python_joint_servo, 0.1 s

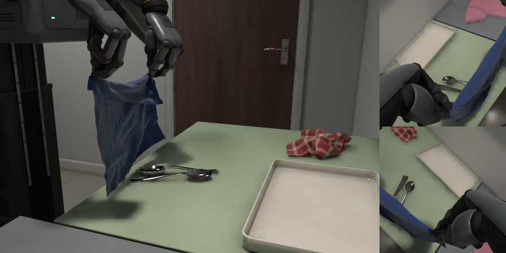R joints -27 102 24 139 87 -61 39, 414 -291 263, -31 0 -95, 93 19 -30, 0, tips 15 44 124, 24 49 124, 6 51 125, -14 43 57. L joints 41 20 -52 126 36 -109 65, 406 -63 237, -31 0 -95, -91 30 29, 0, tips 13 -41 124, 24 -48 124, 6 -49 124, -14 -43 56. Torso joints 725. Base. Camera 804 -838 333, -35 90 -26, 93 37 0
right.servo_j([-0.479, 1.786, 0.416, 2.425, 1.513, -1.061, 0.685])
right.gripper.move(0.000)
right.move_thumb(0.015, 0.044, 0.124)
right.move_index(0.024, 0.049, 0.124)
right.move_middle(0.006, 0.051, 0.125)
right.move_ring(-0.014, 0.043, 0.057)
left.servo_j([0.715, 0.346, -0.905, 2.196, 0.628, -1.902, 1.138])
left.gripper.move(0.000)
left.move_thumb(0.013, -0.041, 0.124)
left.move_index(0.024, -0.048, 0.124)
left.move_middle(0.006, -0.049, 0.124)
left.move_ring(-0.014, -0.043, 0.056)
torso.move(0.725)
base.move(0.000, 0.000, 0.000)

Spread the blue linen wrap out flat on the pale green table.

right.servo_j([-0.433, 1.812, 0.456, 2.391, 1.635, -1.125, 0.653])
right.move_thumb(0.023, 0.083, 0.101)
right.move_index(0.022, 0.030, 0.115)
right.move_middle(0.006, 0.032, 0.113)
right.move_ring(-0.013, 0.043, 0.056)
left.servo_j([0.793, 0.369, -0.878, 2.187, 0.749, -1.919, 1.182])
left.move_thumb(0.023, -0.079, 0.102)
left.move_index(0.022, -0.028, 0.114)
left.move_middle(0.006, -0.033, 0.113)
left.move_ring(-0.013, -0.043, 0.057)
